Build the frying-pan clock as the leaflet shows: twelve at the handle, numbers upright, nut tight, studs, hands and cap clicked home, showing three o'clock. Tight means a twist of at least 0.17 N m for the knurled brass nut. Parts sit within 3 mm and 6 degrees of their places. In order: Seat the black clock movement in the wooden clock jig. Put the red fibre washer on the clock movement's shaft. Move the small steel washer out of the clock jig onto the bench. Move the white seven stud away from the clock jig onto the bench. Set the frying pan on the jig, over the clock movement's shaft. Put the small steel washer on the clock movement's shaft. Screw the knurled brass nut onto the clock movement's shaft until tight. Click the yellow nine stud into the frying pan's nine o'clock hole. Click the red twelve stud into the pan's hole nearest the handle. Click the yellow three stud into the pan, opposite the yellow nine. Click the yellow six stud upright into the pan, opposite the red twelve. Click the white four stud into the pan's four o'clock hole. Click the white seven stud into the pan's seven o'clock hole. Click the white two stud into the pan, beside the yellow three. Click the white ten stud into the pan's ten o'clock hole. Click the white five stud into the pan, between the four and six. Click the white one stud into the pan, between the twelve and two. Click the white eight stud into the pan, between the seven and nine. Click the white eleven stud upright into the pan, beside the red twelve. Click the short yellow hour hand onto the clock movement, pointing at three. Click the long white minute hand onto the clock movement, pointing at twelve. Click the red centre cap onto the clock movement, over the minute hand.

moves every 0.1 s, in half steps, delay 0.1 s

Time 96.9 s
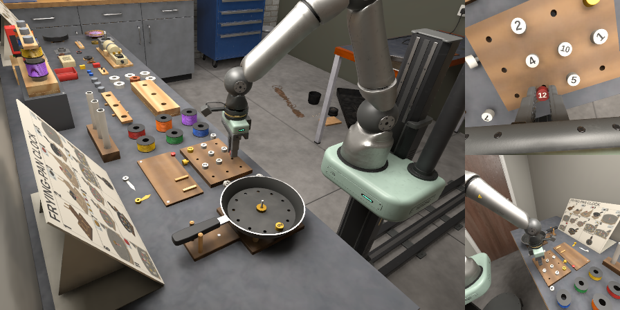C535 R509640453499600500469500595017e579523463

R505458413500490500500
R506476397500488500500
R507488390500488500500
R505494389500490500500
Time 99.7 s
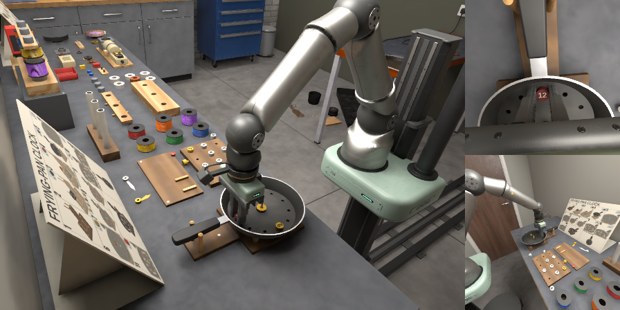C535 R512640384501600499446501584017e569534436

R500512500
R500516500
R500518500
R501516502
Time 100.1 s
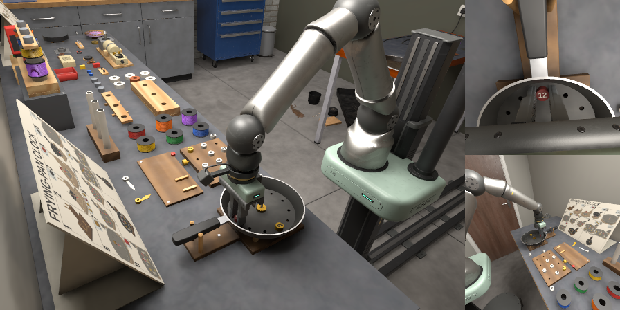C535 R512640384501600499446501584017e569534436

R501508502
R501502502
hold
hold
R500502500502500499510
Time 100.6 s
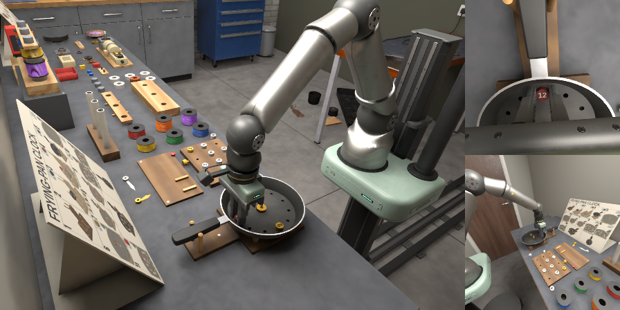C535 R512640384501600499446501584017e570534436

R501502502502500499505
R500500500
hold
R500492500
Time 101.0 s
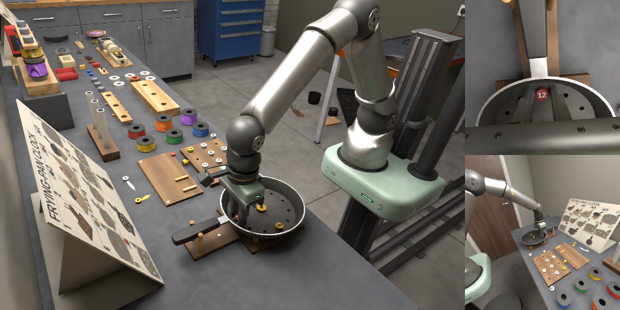C535 R512641385501600500446501584022e569534436

R500480500
R493464512498494501507
R483452535500486500500
R469460566500478500500e498484547
